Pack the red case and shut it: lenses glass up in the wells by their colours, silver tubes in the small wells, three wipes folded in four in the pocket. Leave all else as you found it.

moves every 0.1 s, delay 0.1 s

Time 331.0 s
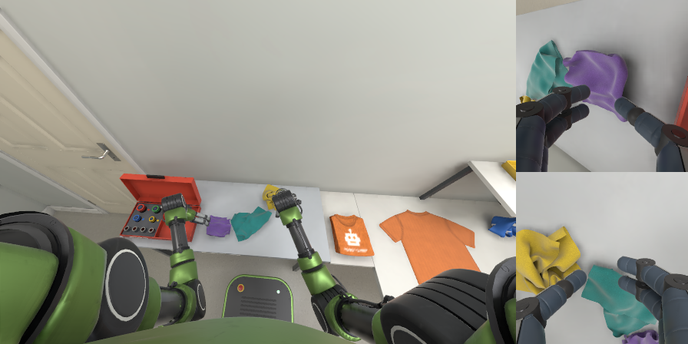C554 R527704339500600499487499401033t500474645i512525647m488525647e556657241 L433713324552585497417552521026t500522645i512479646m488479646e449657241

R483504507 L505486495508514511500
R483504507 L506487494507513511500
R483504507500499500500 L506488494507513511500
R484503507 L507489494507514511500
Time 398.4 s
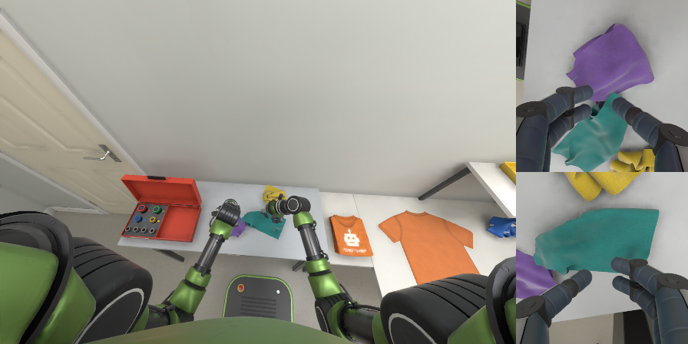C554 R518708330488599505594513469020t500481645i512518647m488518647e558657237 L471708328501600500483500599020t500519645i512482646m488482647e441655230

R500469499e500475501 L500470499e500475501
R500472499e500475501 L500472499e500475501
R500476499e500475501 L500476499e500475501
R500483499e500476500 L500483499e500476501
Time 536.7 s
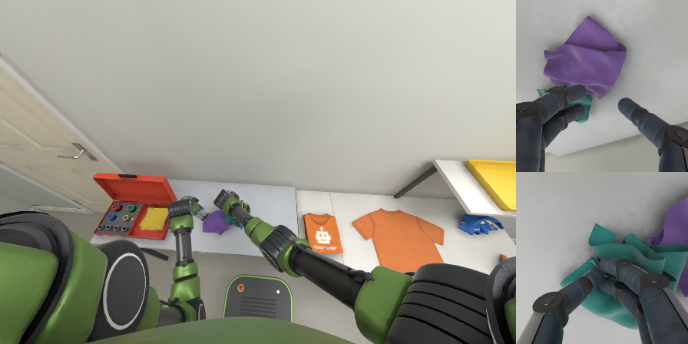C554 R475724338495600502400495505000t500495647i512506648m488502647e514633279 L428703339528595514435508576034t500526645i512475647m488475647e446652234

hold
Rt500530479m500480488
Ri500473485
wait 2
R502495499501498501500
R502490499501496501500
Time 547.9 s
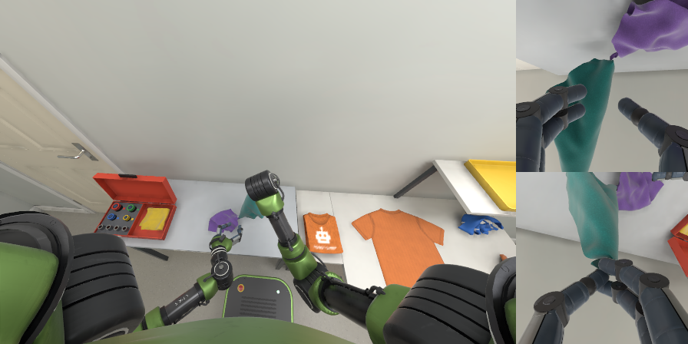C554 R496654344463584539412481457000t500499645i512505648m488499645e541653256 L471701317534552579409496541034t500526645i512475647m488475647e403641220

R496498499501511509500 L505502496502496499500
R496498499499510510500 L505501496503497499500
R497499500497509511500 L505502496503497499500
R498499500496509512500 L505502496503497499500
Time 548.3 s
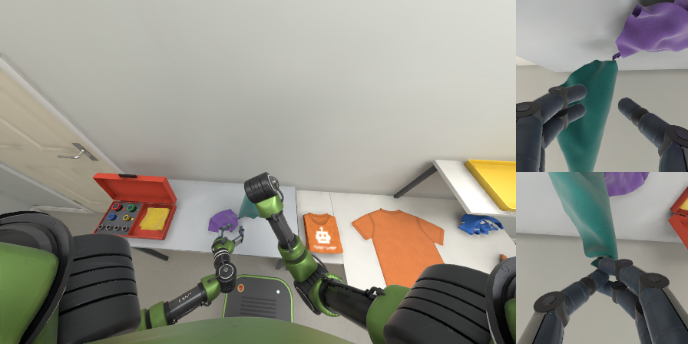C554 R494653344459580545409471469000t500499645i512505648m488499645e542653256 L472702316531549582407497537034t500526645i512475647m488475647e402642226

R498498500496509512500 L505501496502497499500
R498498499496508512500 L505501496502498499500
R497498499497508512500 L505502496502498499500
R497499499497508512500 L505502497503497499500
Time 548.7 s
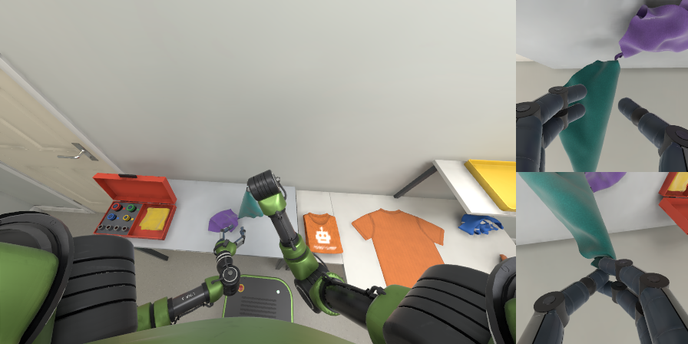C554 R493653344453575546412456481000t500499645i512505648m488499645e542653256 L473702315529546584406497534034t500526645i512475647m488475647e402643230

R497499499496509512500 L505502497503497499500
R498498499496509512500 L505502497503497499500
R498498499496509512500 L505502496502498499500
R498498499496508512500 L505502496502498499500
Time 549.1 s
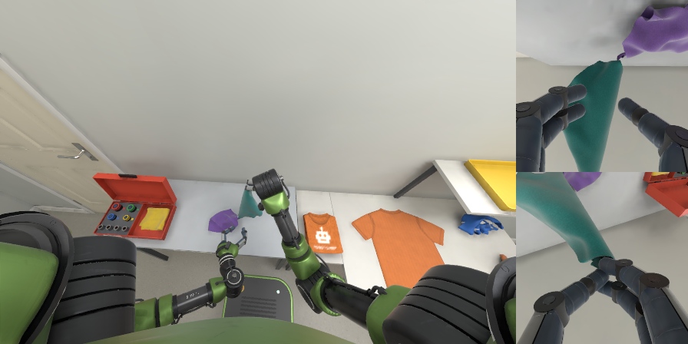C554 R491653345447570548418443492000t500499645i512505648m488499645e543653256 L475703314527542586405497531034t500526645i512475647m488475647e403645234

R498499499496508512500 L505501497502497499500
R498499498496508512500 L505501497503497499500
R498498498496509512500 L505502497503497499500
R498498499497509512500 L506502497503498499500
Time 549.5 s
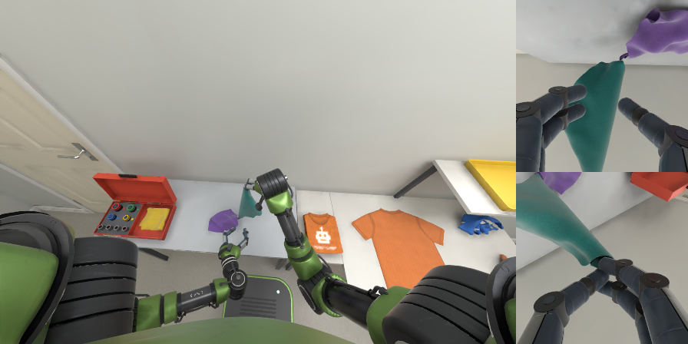C554 R490652345442564551427432504000t500499645i512505648m488499645e545653255 L476704313524540589404498528034t500526645i512475647m488475647e405646238

R497498499497508512500 L506502497502497499500
R497499499496508512500 L505502497502497499500
R497499498496508512500 L505502497502497499500
R498499498496509512500 L505502497503498499500
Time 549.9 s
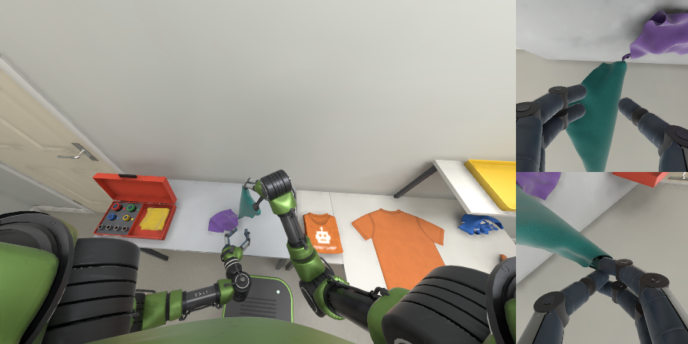C554 R489652345439557554439422514000t500499645i512505648m488499645e546654253 L478705313522537590403499524034t500526645i512475647m488475647e408648240

R498498498496509512500 L505502496503498499500
R498498499496509512500 L505502496503497499500
R497499499497508512500 L505502497502497498500
R498499498497507511500 L505502497502498499500
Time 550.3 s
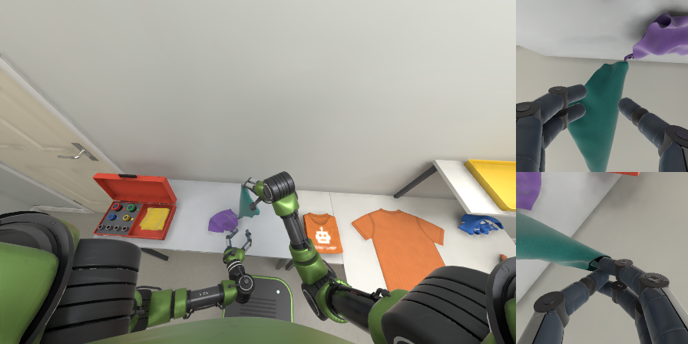C554 R488651345437551559453415524000t500499645i512505648m488499645e547654251 L480706312520533592402499521034t500526645i512475647m488475647e411649242

R498499498497506510500 L504502498502498499500
R499498498498505507500 L503501498
R499499499499504505500 L502500498
hold
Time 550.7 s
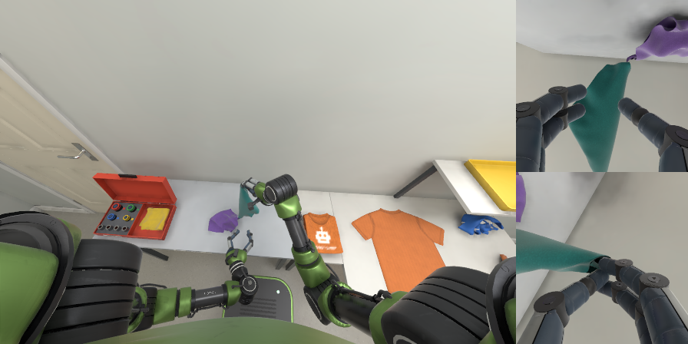C554 R487651345436546562465411530000t500499645i512505648m488499645e549654249 L481706311518531593402500519034t500526645i512475647m488475647e413650243

hold
hold
hold
hold
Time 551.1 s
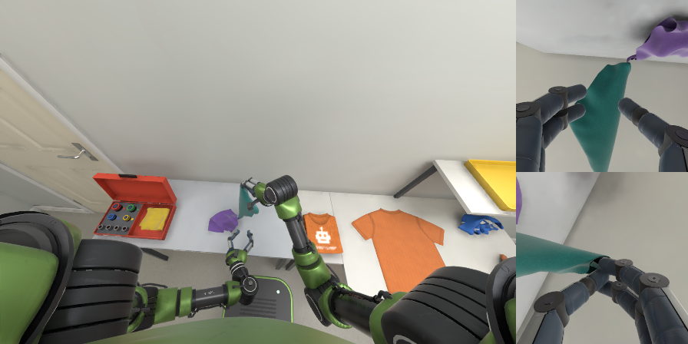C554 R487651345436545563467411530000t500499645i512505648m488499645e549655249 L481706311518531593402500519034t500526645i512475647m488475647e413650244

hold
L500500499
hold
hold
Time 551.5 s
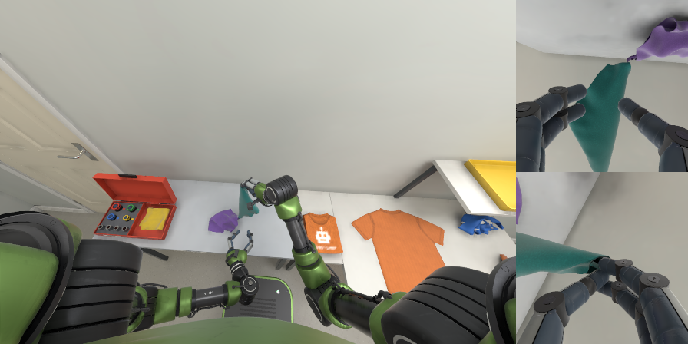C554 R487651345436545563467411530000t500499645i512505648m488499645e549655249 L481706311518531593402500519034t500526645i512475647m488475647e413650244

hold
hold
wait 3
B492500500
B477500500
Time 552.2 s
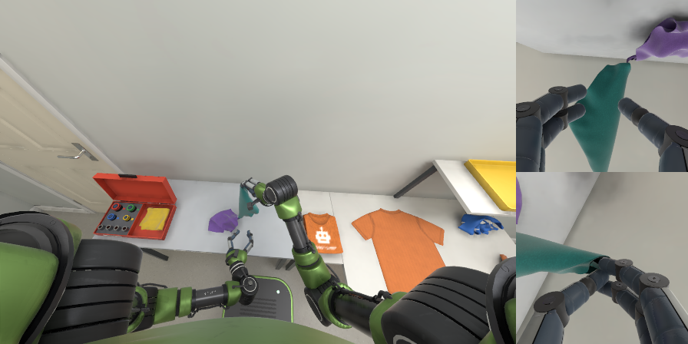C554 R487651345436545563467411530000t500499645i512505648m488499645e549655248 L481706311518531593402500519034t500526645i512475647m488475647e412650242

B462500499
B455500499
B457500500
B469500500
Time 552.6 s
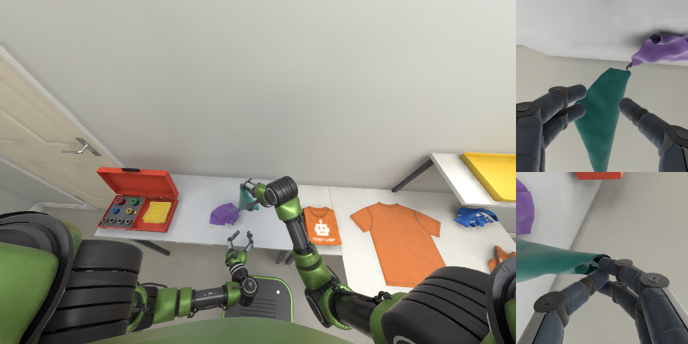C554 R488653338436545562466411530000t500499645i512505648m488499645e551656242 L482708305517531594402500518034t500526645i512475647m488475647e414651237

B486500500
L501503509499499500500
hold
hold
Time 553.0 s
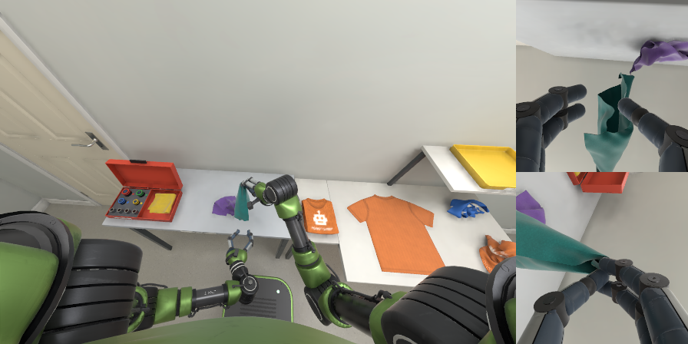C553 R487653348435545561466411529000t500499645i512505648m488499645e551656254 L482708314515531594401500516034t500526645i512475647m488475647e416652245

hold
hold
hold
hold
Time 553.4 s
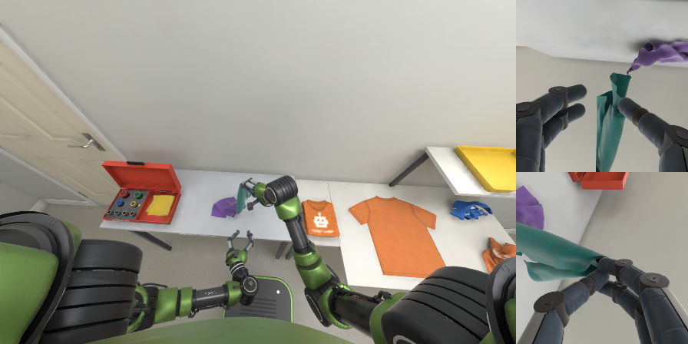C554 R488654342435545562466411530000t500499645i512505648m488499645e552658247 L483710308516531594401500517034t500526645i512475647m488475647e416653240

hold
hold
hold
hold
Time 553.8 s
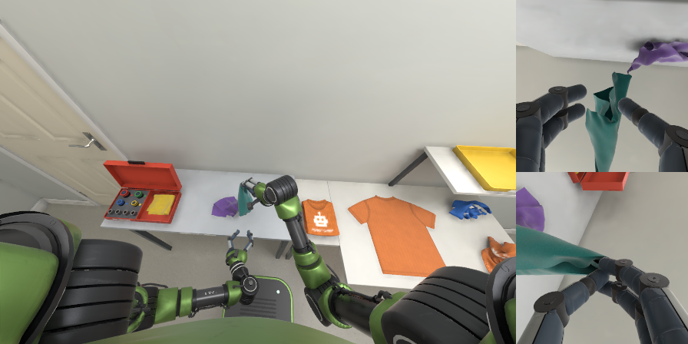C554 R489655345435545562466411530000t500499645i512505648m488499645e552658249 L483710311516531594401500517034t500526645i512475647m488475647e416653242

hold
hold
hold
hold
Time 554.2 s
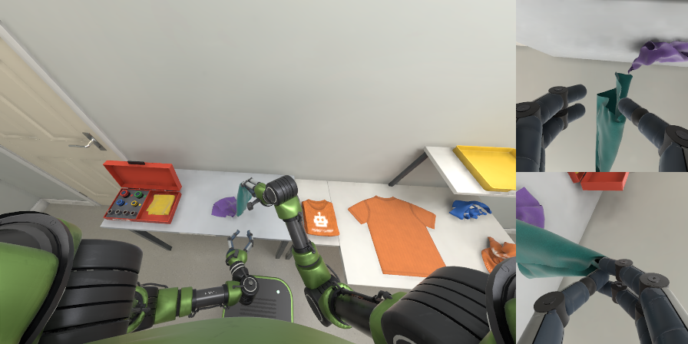C554 R488655344435545562466411530000t500499645i512505648m488499645e552658249 L483710310516531594401500517034t500526645i512475647m488475647e416653242

hold
hold
hold
hold
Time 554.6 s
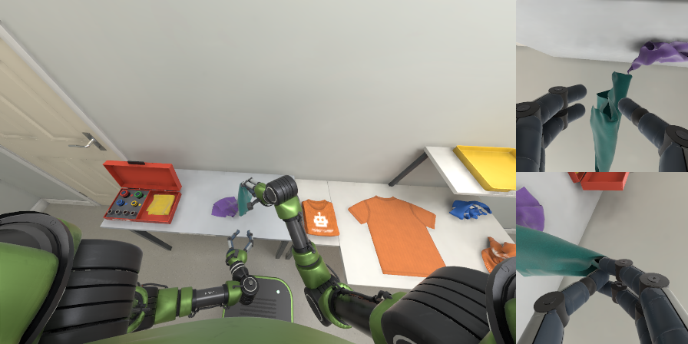C554 R488655344435545562466411530000t500499645i512505648m488499645e552658249 L483710310516531594401500517034t500526645i512475647m488475647e416653241

hold
hold
hold
hold
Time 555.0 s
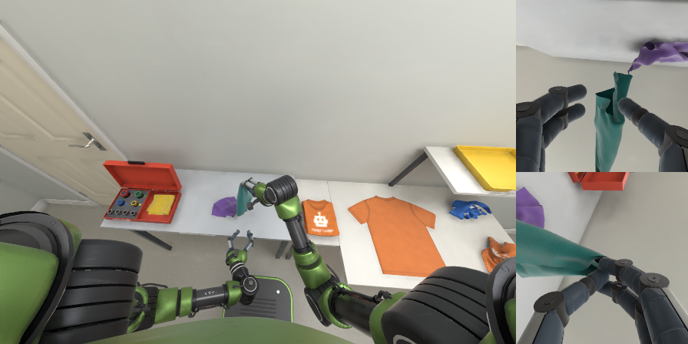C554 R488655344435545562466411530000t500499645i512505648m488499645e552658249 L483710310516531594401500517034t500526645i512475647m488475647e416653242

hold
hold
hold
hold
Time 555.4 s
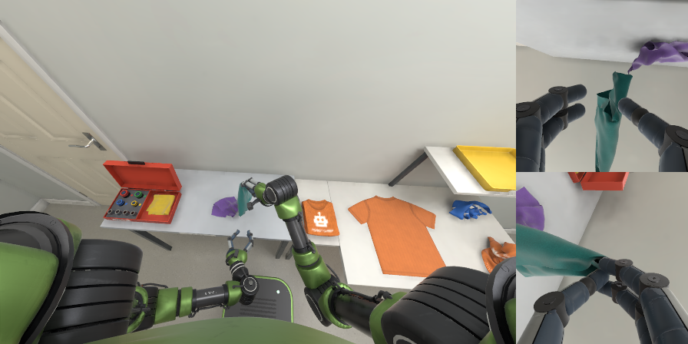C554 R488655344435545562466411530000t500499645i512505648m488499645e552658249 L483710310516531594401500517034t500526645i512475647m488475647e416653242

hold
hold
hold
hold
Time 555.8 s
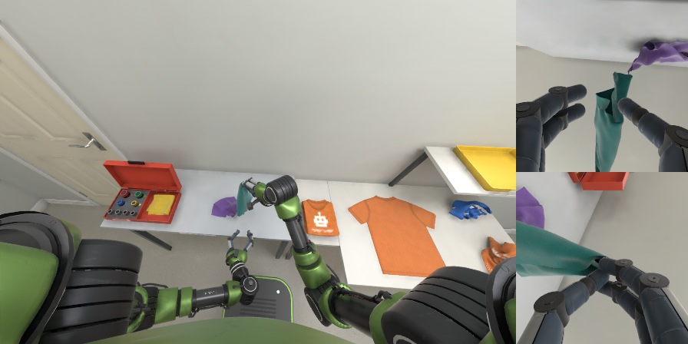C554 R488655344435545562466411530000t500499645i512505648m488499645e552658249 L483710310516531594401500517034t500526645i512475647m488475647e416653242

hold
hold
hold
hold
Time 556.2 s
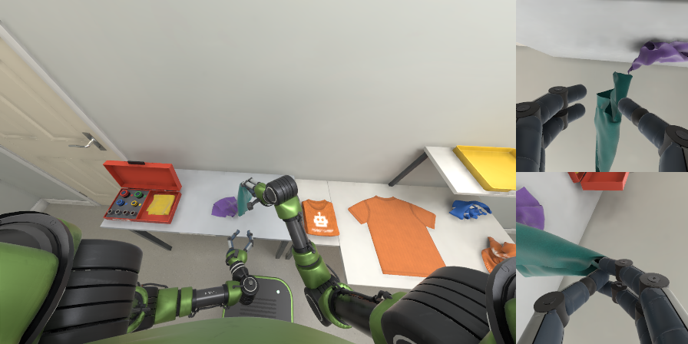C554 R488655344435545562466411530000t500499645i512505648m488499645e552658249 L483710310516531594401500517034t500526645i512475647m488475647e416653242

hold
hold
hold
hold
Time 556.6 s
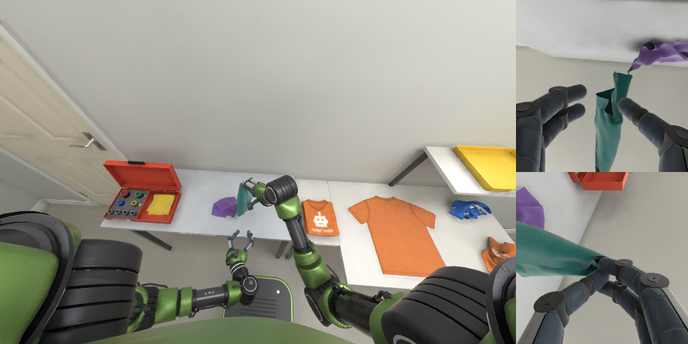C554 R488655344435545562466411530000t500499645i512505648m488499645e552658249 L483710310516531594401500517034t500526645i512475647m488475647e416653242

hold
hold
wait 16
R500499500501499498500
R500499502502498496500
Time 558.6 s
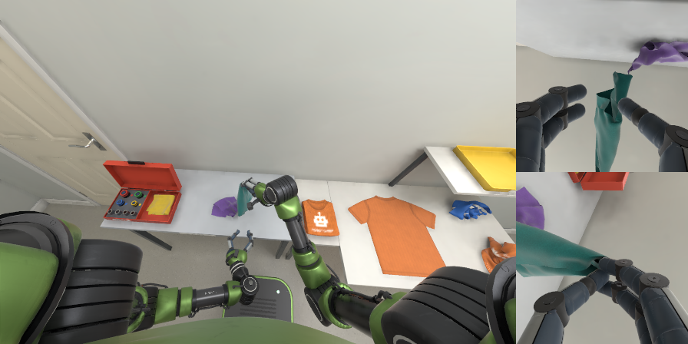C554 R488655344436545562466411529000t500499645i512505648m488499645e552658249 L483710310516531594401500517034t500526645i512475647m488475647e416653242

R500499504503497493500
R500499505504497490500
R500499507505496488500
R500498508506495486500
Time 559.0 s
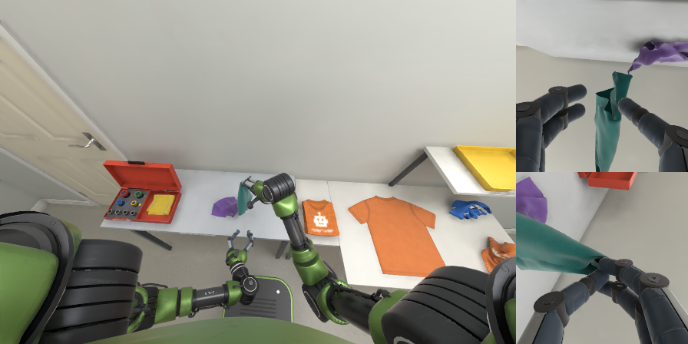C554 R488655346438549561455414524000t500499645i512505648m488499645e550657252 L483710310516531594401500517034t500526645i512475647m488475647e416653242

R500498508506495486500
R500498508506495485500
R499499508506495485500
R499499508506495485500
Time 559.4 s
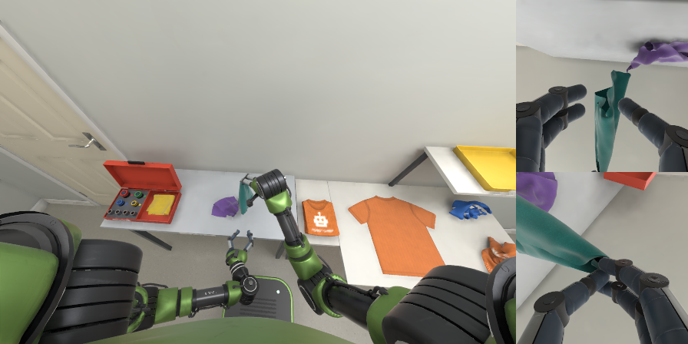C554 R488655350444556561438422514000t500499644i512505648m488499645e547656256 L483710310516531594401500517034t500526645i512475647m488475647e416653242

R499499507506495486500
R499499507506495486500
R499498508506495486500
R498498508506495485500
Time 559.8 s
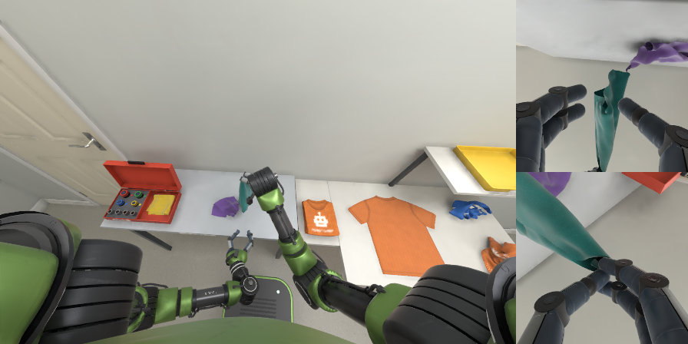C554 R488655353450561562425434504000t500500644i512505648m488498645e543655259 L483710310516531594401500517034t500526645i512475647m488475647e416653242

R498498508504493486500
R497498507501492487500
R498499507499491487500
R497499508498490487500
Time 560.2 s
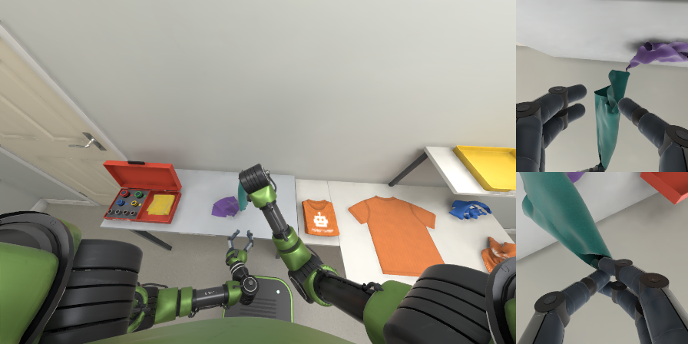C554 R487654356455567559415448495000t500500644i512505648m488498645e540654263 L483710310516531594401500517034t500526645i512475647m488475647e416653242

R497499508498490487500t500526482
R497498507498490488500
R496498507498490488500
R496498506498490488500
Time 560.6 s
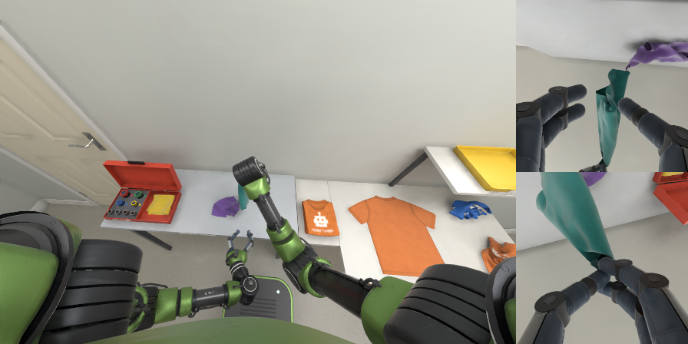C554 R486654359459575552409461485000t500500644i512505648m488498645e535651268 L483710310516531594401500517034t500526645i512475647m488475647e416653242

R495498507498489487500
R495499506498489487500
R494499506498490487500
R493499506498490488500
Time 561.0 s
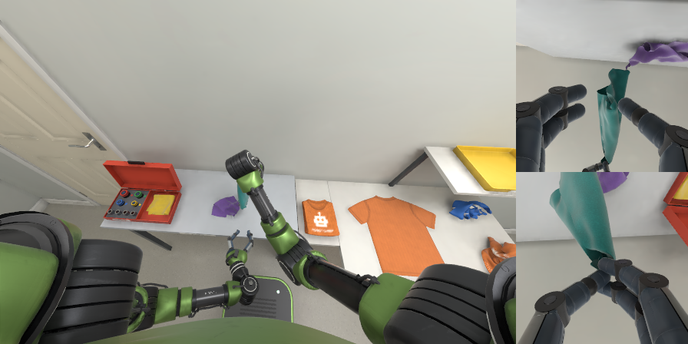C554 R484655361465582545407474475000t500500644i512505648m488498645e532649272 L483710310516531594401500517034t500526645i512475647m488475647e416653242

R493498506497489489500
R494498506496489490500
R494498505495488490500
R493499505494488491500
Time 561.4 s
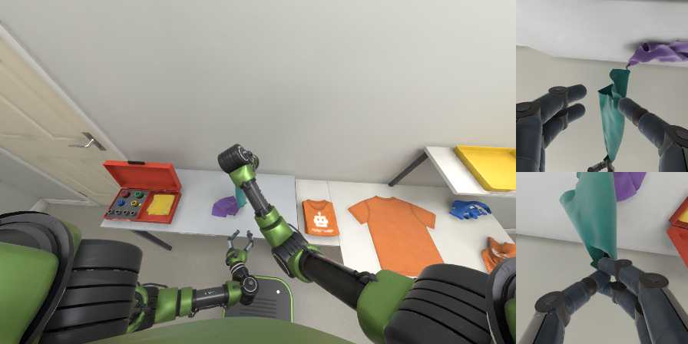C554 R481654364472589536409487461000t500501644i512505648m488498645e527645277 L483710310516531594401500517034t500526645i512475647m488475647e416653242

R493499504494487491500
R493499504494488491500
R492498504494487491500
R492498504494488491500
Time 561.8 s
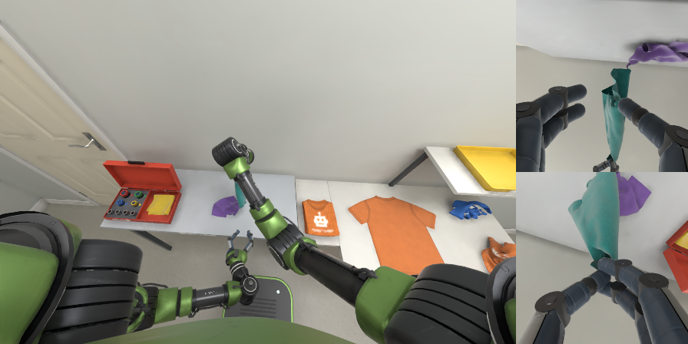C554 R478654366478594525415494448000t500501644i512505648m488498645e523640282 L483710310516531594401500517034t500526645i512475647m488475647e416653241

R491498504494487491500
R491498503495488491500
R491499503495488492500
R491499502494488492500
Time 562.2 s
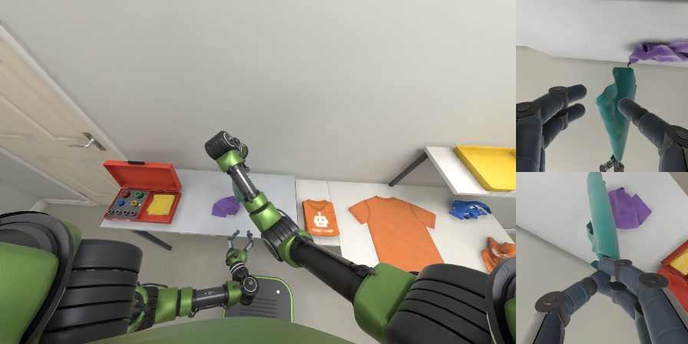C554 R475654367486598515423499436000t500501644i512504648m488498645e519636286 L483710310516531594401500517034t500526645i512475647m488475647e416653241

R491499502494487491500
R491499501494487491500
R490499501496487493500
R489498501497486495500
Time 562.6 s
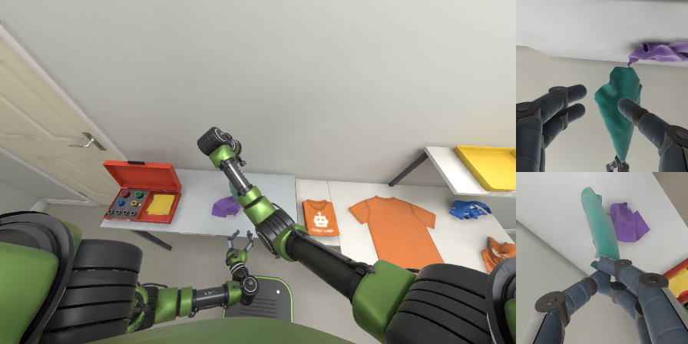C554 R472654368494600507433501426000t500501644i512504648m488498644e515632289 L483710310516531594401500517034t500526645i512475647m488475647e417653241

R488499500498485496500
R487499499498484498500
R486499497499484499500
R486499497499484499500
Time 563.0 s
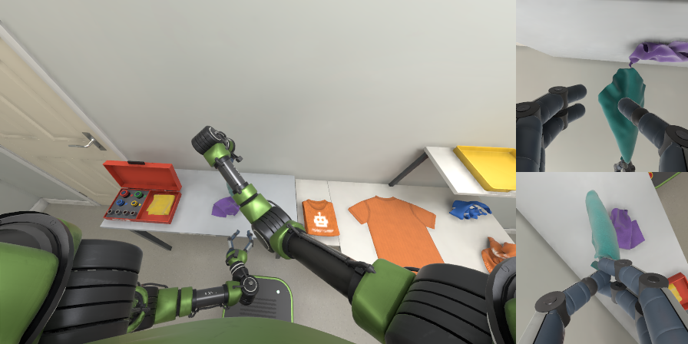C554 R466654368498600503450501413000t500501644i512504648m488498644e512629290 L483710310516531594401500517034t500526645i512475647m488475647e417653241

R486499496499483499500
R486499496499484499500
R487499496499485499500
R489499497499487499500
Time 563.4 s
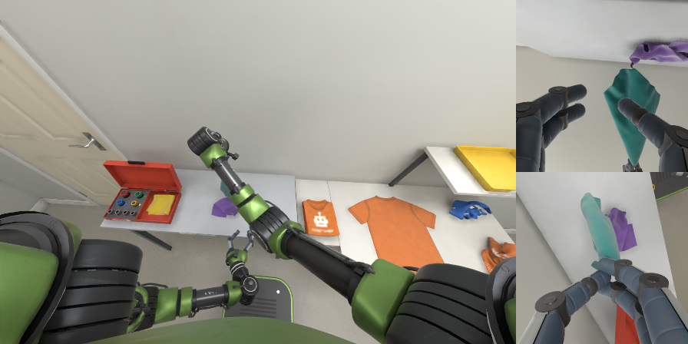C554 R461654367499600501468501405000t500501644i512505648m488498644e511628289 L483710310516531594401500517034t500526645i512475647m488475647e417653241

R492499497499490499500
R495499498500493500500
hold
hold
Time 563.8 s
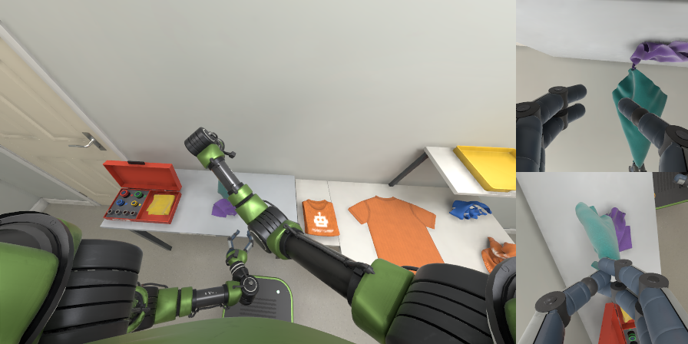C554 R459654367500600500478500403000t500501644i512505648m488498644e510628289 L483710310516531594401500517034t500526645i512475647m488475647e417653241

hold
R501499499
hold
hold
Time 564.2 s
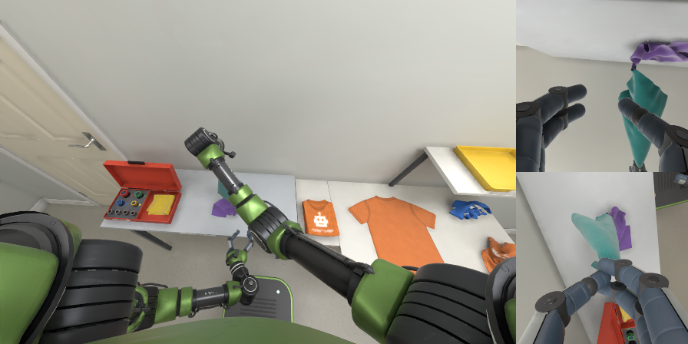C554 R458654367500600500478500402000t500501644i512505648m488498644e510628289 L483710310516531594401500517034t500526645i512475647m488475647e417653241

hold
hold
hold
hold
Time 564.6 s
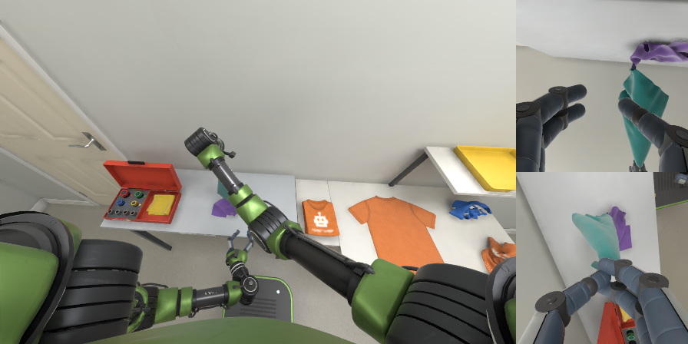C554 R458654367500600500478500402000t500501644i512505648m488498644e510628289 L483710310516531594401500517034t500526645i512475647m488475647e417653241

hold
R501498498
hold
hold
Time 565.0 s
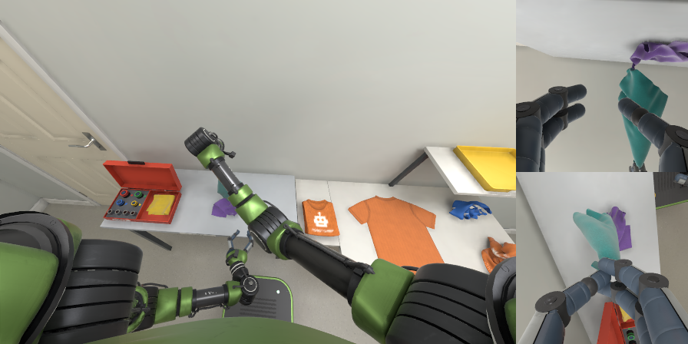C554 R458654366500600500478500402000t500501644i512505648m488498644e510628289 L483710310516531594401500517034t500526645i512475647m488475647e417653241

hold
hold
hold
hold
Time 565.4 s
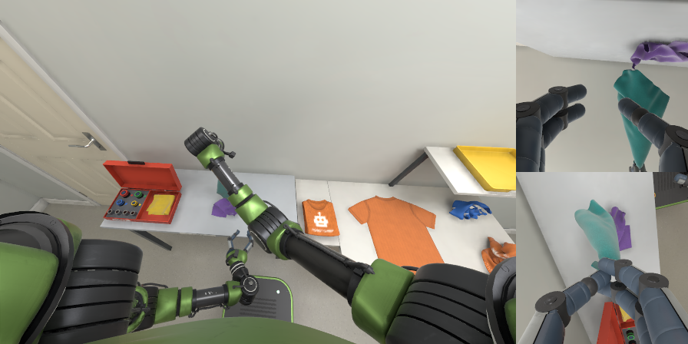C554 R458654366500600500478500402000t500501644i512505648m488498644e510628289 L483710310516531594401500517034t500526645i512475647m488475647e417653241

hold
hold
hold
R500499499500498499500
R497499498500496499500
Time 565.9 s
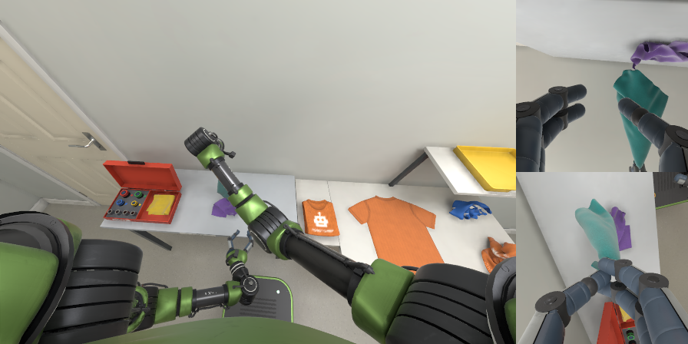C554 R458654366500600500478500402000t500501644i512505648m488498644e510628289 L483710310516531594401500517034t500526645i512475647m488475647e417653241

R494499497500493500500
R491499497500491500500
R489500497500489500500
R487500496500487500500
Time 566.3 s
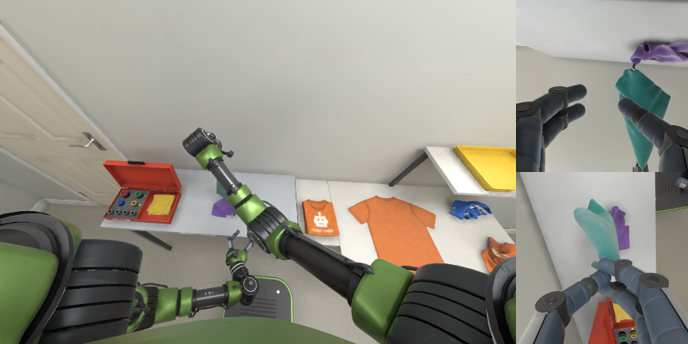C554 R456654366500600500487500401000t500501644i512505648m488498644e510627289 L483710310516531594401500517034t500526645i512475647m488475647e417653241

R486500496500486501500
R486499496500486501500
R487499495500487500500
R487500495501487500500
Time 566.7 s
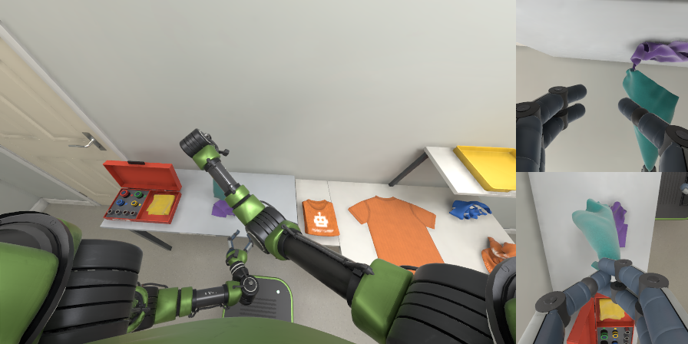C554 R450654365500600500505500400000t500501644i512505648m488498644e508627289 L483710310516531594401500517034t500526645i512475647m488475647e417653241

R487500494500487500500
R487500494500487501500
R486500493500487501500
R485500491500487501500
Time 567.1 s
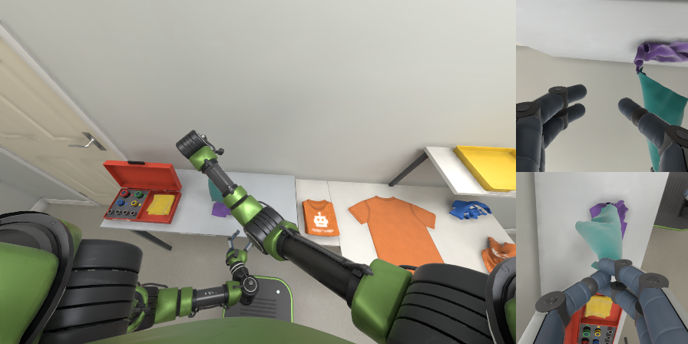C554 R445655363500600500521500402000t500501644i512505648m488498644e507626288 L483710310516531594401500517034t500526645i512475647m488475647e417653241

R485501490500487500500
R484501489500487500500
R485501488501488500500
R485500488500488501500
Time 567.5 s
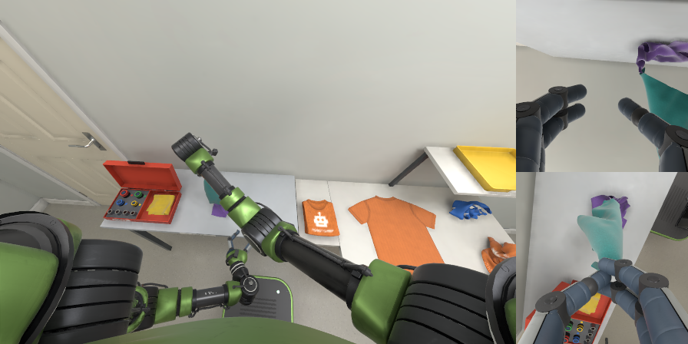C554 R439655360500600500535500406000t500501644i512505648m488498644e506626287 L483710310516531594401500517034t500526645i512475647m488475647e417653241

R485500487500488501500
R485501487500488500500
R487501488500489500500
R489501491500490500500
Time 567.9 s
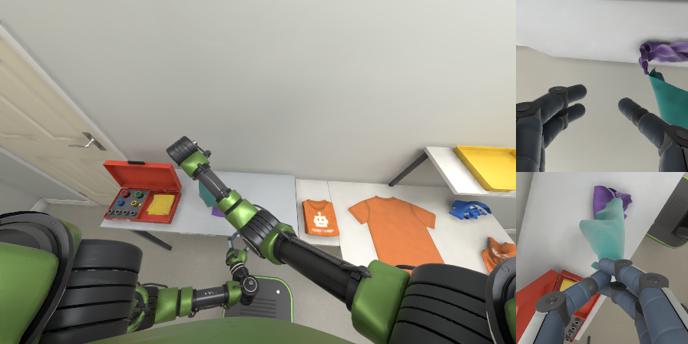C554 R434656356500600500548500412000t500501643i512505648m488498644e504626286 L483710310516531594401500517034t500526645i512475647m488475647e417653241

R492500493500492501500
R495500494
R497499496500497500500
hold
